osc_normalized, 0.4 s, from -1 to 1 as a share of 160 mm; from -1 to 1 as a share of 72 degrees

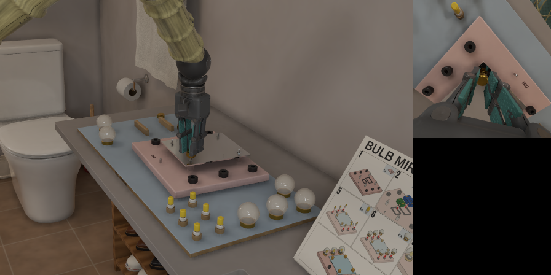R 685 -379 106, 1 0 -100, -26 96 0, 21. Camera -125 -1363 652, 61 70 -38, 76 -65 4

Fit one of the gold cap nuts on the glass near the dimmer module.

[-0.001, 0.002, -0.055, -0.004, 0.006, 0.000, 0.80]
